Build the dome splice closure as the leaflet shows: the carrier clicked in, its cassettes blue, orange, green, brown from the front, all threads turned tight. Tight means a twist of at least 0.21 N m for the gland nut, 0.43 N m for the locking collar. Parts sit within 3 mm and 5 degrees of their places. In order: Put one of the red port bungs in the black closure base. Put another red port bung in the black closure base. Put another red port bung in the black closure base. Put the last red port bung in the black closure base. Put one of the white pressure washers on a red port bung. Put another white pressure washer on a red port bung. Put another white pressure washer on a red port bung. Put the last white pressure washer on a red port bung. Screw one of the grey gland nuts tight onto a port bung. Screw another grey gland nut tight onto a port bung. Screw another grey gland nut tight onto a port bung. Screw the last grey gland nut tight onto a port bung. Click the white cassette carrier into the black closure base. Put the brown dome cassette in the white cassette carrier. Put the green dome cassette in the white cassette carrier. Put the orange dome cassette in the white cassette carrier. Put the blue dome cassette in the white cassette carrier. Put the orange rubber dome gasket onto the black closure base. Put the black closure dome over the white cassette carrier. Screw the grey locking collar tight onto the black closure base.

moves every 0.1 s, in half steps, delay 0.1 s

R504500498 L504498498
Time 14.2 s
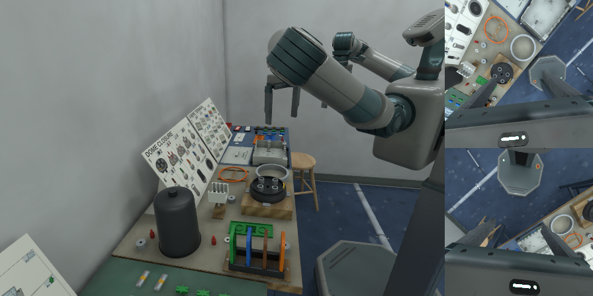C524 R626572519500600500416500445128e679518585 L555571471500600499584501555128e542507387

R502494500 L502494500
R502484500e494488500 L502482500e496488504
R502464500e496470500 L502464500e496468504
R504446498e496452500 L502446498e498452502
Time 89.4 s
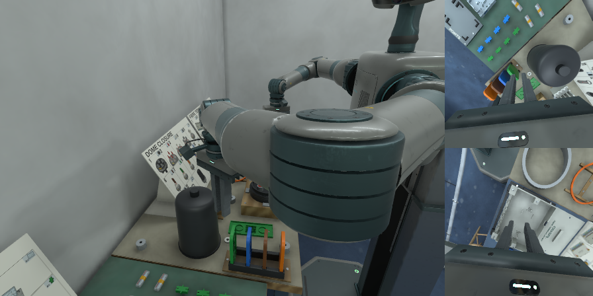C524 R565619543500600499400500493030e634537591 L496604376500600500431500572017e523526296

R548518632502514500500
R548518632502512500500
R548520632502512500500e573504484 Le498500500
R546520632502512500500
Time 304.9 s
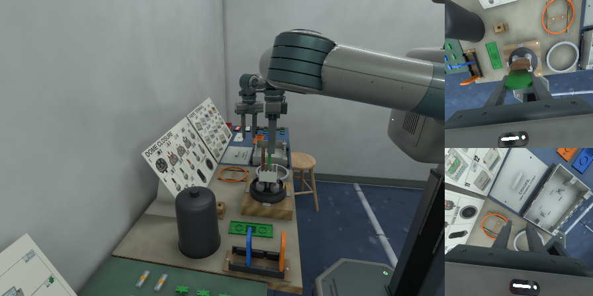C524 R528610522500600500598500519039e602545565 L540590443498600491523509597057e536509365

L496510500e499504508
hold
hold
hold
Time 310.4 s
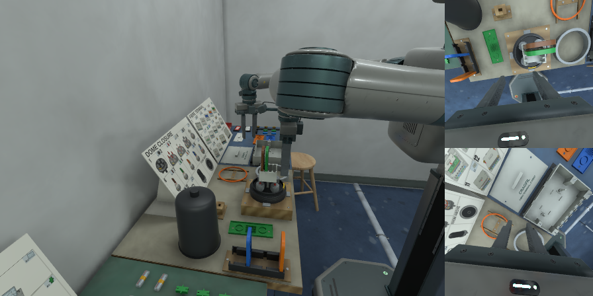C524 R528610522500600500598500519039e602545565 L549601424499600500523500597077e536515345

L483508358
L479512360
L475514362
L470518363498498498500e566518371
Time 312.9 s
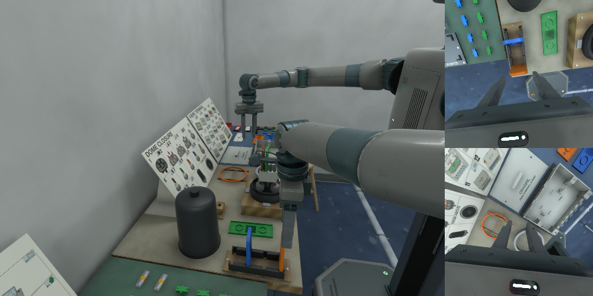C524 R528609522500600500598500519039e602545565 L537614366501600500522500598077e563527288

L502562502502500502500
L502578502
L504582500
L502574500
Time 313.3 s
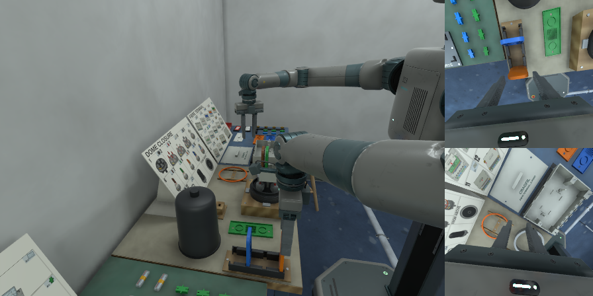C524 R528609522500600500598500519039e602545565 L537625366500600500522500598077e561532290

L502552500500500500500
L502530498
L502512500
hold
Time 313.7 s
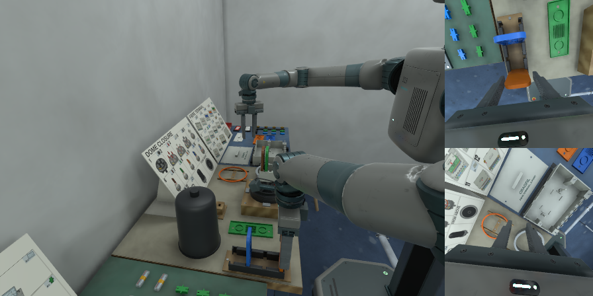C524 R528609522500600500598500519039e602545565 L537633366500600500522500598077e560536291

L502500500
hold
L502500500500500500468
hold
L502498500
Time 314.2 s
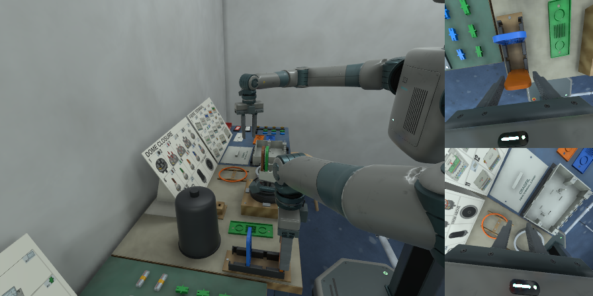C524 R528609522500600500598500519039e602545565 L537634366500600500522500598058e560536291

hold
hold
hold
L504476500
L504448500
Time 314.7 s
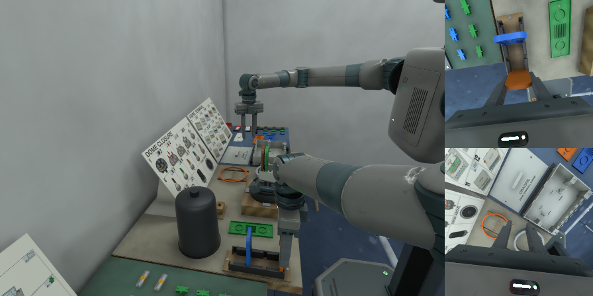C524 R528609522500600500598500519039e602545565 L537634366500600500521500598057e560536291

L504410502e509454491
L504386506500500500500
L506374521498500500500
L509376539496500500500
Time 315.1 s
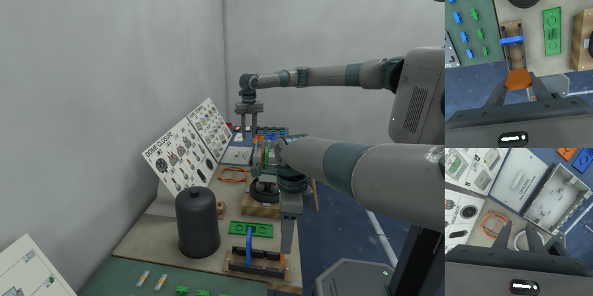C524 R528609522500600500598500519039e602545565 L537617367500600500521500598057e562528289

L511388565
L513404587496500500500e446440576
L516422604496500500500e436442597
L519434614496502502500e433446613
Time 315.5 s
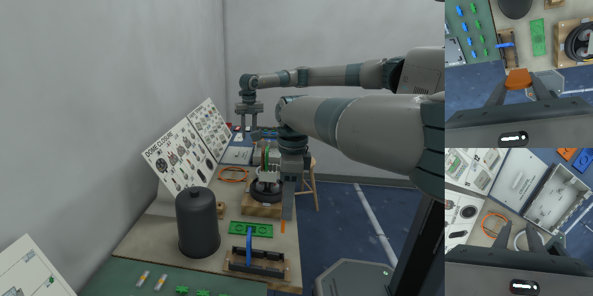C524 R528609522500600500598500519039e602545565 L539602378500600498521502598057e557521295

L521446622496502502500e434452621
L520456626
L520466628496500500500
L518472630
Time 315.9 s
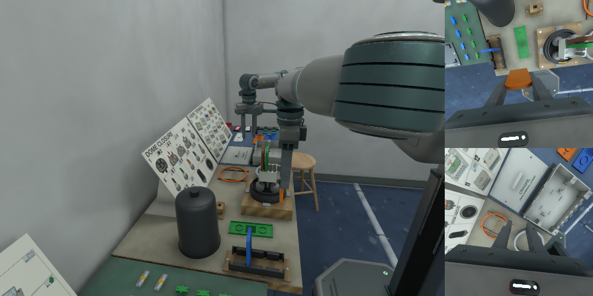C524 R528609522500600500598500519039e602545565 L542592401499600495522505597057e544510320

L518478630498500500500e457480641
L514484631498500502500e465484642
L512490631498502502500e473488642
L508494629498502502500e481494643
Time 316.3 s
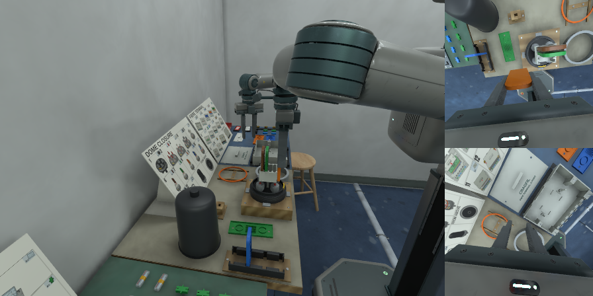C524 R528609522500600500598500519039e602545565 L544589423499600493522508597057e538507345

L503502621e488502629
L496508604500500502500
L490516571500500502500
L489522539
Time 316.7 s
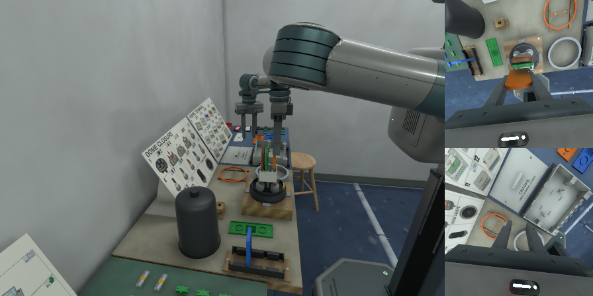C524 R528610522500600500598500519039e602545565 L544591441498600491523509597057e536507365

L491518513
hold
L500502498
hold
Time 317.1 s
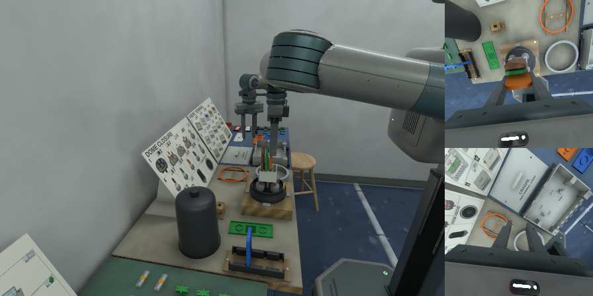C524 R528609522500600500598500519039e602545565 L542593443498600491523509597057e536509367

hold
hold
hold
L500498494
hold
